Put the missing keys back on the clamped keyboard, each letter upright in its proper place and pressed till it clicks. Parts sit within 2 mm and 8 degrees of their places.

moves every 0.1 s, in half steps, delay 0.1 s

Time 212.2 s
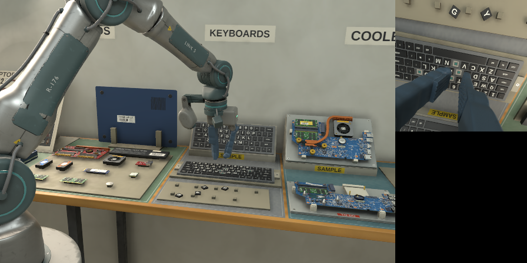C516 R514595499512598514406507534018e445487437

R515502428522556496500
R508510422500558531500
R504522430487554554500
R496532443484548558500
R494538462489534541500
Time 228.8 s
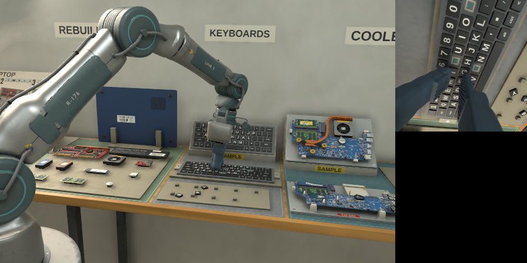C516 R512605503484598491479488403018e457503450

R498490499
R498482499
R498476499
R498484499
hold
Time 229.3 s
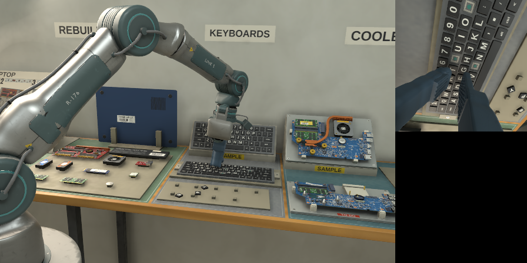C516 R512603503484598491479487403018e457502449

R498498500
hold
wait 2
R497480497503504497500
R496462493506508492500
R496454483521518474500
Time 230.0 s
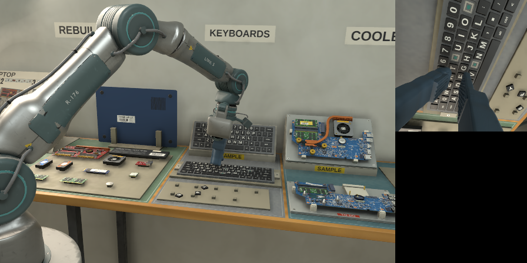C516 R511601503484598492478488403018e456501448

R498460478534530458500
R495464470545538449500
R494476466552542449500
R488484455550548461500
R482490445545554479500
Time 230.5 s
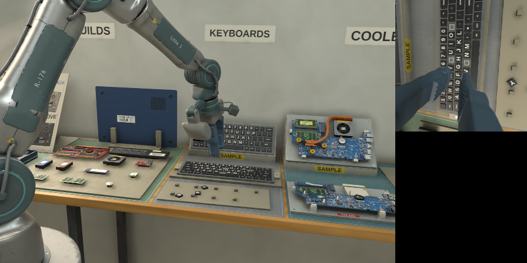C516 R511592497523595523454531417018e436479428

R475498439534560500500
R470504435525564518500
R470510437512564535500
R468514440499562548500
R471518447486556558500
